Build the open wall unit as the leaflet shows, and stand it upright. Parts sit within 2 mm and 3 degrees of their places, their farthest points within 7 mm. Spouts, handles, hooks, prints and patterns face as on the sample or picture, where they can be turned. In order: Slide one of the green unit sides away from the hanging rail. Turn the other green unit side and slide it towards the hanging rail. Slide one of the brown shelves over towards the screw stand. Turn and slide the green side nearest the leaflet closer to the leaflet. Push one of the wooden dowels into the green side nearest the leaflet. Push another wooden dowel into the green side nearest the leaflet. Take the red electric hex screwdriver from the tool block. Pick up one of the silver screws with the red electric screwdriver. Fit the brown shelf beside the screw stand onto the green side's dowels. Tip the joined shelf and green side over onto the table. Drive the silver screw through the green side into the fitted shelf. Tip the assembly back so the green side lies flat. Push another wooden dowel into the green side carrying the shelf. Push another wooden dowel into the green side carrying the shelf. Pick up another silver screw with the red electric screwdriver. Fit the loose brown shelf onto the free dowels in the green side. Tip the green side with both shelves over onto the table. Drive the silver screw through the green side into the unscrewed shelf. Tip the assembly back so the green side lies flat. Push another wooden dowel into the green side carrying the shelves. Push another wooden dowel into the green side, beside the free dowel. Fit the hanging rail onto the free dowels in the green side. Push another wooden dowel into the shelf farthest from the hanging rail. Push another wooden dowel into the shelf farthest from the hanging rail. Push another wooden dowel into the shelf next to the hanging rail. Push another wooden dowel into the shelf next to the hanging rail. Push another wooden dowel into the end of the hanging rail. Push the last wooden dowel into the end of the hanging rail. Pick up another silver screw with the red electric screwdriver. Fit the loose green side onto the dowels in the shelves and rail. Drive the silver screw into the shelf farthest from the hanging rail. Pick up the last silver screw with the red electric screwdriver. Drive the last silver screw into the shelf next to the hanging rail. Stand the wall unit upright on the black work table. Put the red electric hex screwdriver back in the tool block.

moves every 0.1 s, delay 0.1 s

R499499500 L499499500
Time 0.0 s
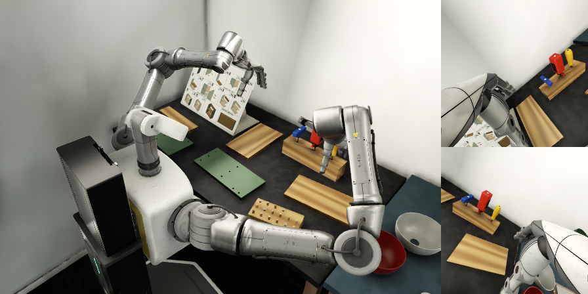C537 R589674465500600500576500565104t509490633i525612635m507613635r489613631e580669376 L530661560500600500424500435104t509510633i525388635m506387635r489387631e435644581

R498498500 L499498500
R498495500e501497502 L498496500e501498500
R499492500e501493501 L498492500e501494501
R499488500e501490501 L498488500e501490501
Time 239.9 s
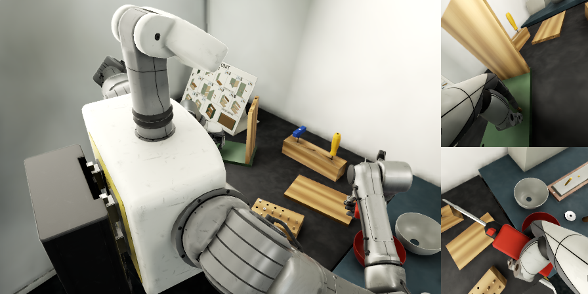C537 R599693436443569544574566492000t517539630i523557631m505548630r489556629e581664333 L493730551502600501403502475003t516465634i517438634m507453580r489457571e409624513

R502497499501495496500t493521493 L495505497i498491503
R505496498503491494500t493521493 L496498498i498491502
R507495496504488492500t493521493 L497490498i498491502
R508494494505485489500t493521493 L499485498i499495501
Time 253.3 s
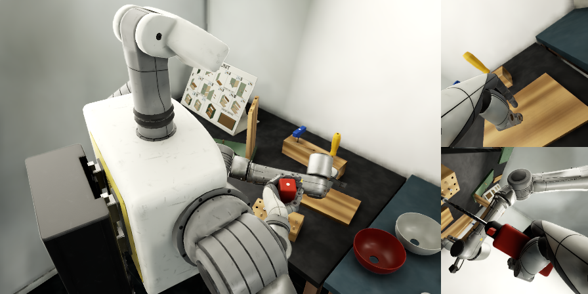C537 R552661422578501562438485577000t517539630i522557631m506548629r489556629e548683291 L599729486501600502443502418005t516465634i517434635m507453580r489457571e494676466

Rt493521493
Rt493521493
Rt493521493
Rt493521493 Lt499507502i499489501m499499504r500500501
Rt493521493m501500500 Lt495529502i498464498m498489521r499498514
Rt492521493 Lt492554493i502442488m497456539r498475542
Rt492521493 Lt492557484i505443479m498419529r498428545
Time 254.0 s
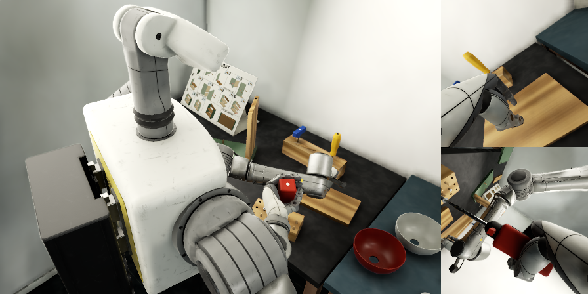C537 R552661422578501562438485577000t517539630i522557631m506548629r489556629e548683291 L599729486501600502443502418025t514476636i516419636m507451589r489457575e494676466

Rt495521493m499500501 Lt495543481i509461479m500421508r500414522
Rt495521493 Lt498522486i507482487m503452492r502429492
Rt495521492 Lt499511491m503481492
Rt494521493m500499499 Lt500505495m502494496
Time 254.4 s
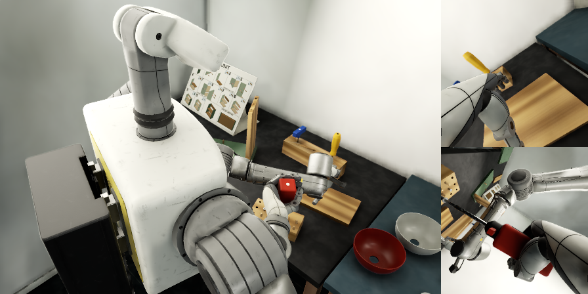C537 R552661422578501562438485577000t517539630i522557631m506549631r489556629e548683291 L599729486501600502443502418104t506535620i524359613m505363616r488369616e494676466

Rt493521493 Lt500502497
Rt493520493
Rt493521493 L499503500t500499500i500504504m500504504r500503504
Rt493521493 L501511501t500498502i500502501m500501501
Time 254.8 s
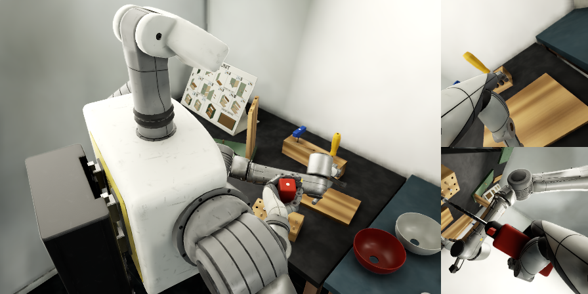C537 R552661422578501562438485577000t517539630i522557631m506548630r489556629e548683291 L599729486501600502443502418104t506539615i525358612m507357612r489357609e494676466

Rt493521493 L502517501t500497502i500502502m500501501
Rt493521493 L501520500500501499500t500499501i500501502m500501502
Rt493521493 L499518500t500498501i500501501m500501501
Rt493521493 L498513500t500500499i500501501m500502502
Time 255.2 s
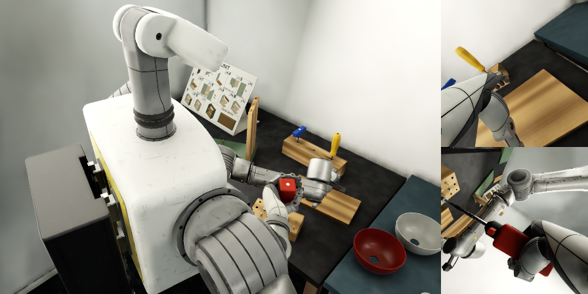C537 R552661422578501562439485577000t517539630i522557631m506548630r489556629e548683291 L600736486501600502443502418104t506537617i525360615m507360615r489360613e496677464

Rt493521493 L499508500
Rt493521493 L499506499t500501499
Rt493521493 L499503500
Rt493521493
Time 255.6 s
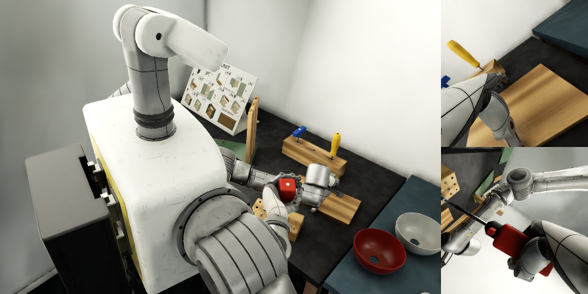C537 R552661422578501562438485577000t517539630i522557631m506548630r489556629e548683291 L600741486501600502442503418104t506536617i525361616m507361616r489360613e496677463

Rt493521493 L499499500
Rt493521493
Rt493521493
Rt493521493 Lt500496502i500504503m500504503r500505504
Rt493521493 Lt500494507i500508507m500507507r500509507
Rt493521493 Lt500496505i500510508m500509508r500511509
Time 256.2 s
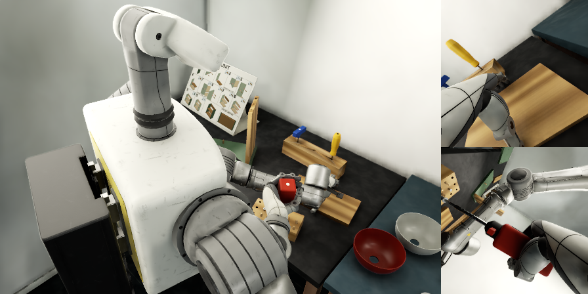C537 R552661422578501562438485577000t517539630i522557631m506548630r489556629e548683291 L600741486501600502442503418104t506535618i525364618m507364618r489363615e496677462

Rt493521493 Lt500502498i500511509m500510509r500511508
Rt493521493 Li500511508m500511508r500510508
Rt493521493 Li500499498m500511507r500499499
Rt493521493 Li500496496m500512506
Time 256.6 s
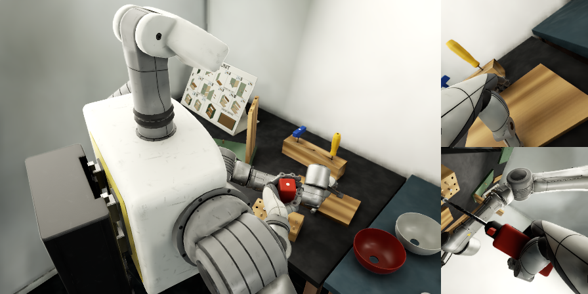C537 R552661422578501562438485577000t517539630i522557631m506548630r489556629e548683291 L600741486502600503442503418104t506537617i525375628m507375629r489376625e496677463

Rt493521493 Lt500500499m500515506
Rt493521493 L498502499500500501500t500499500i500501500m500504500r500501500
Rt493521493i500488496 Lt499496503i500504503m500505500r500501500
Rt493521493 L498502499t499496503i500505503m500505500
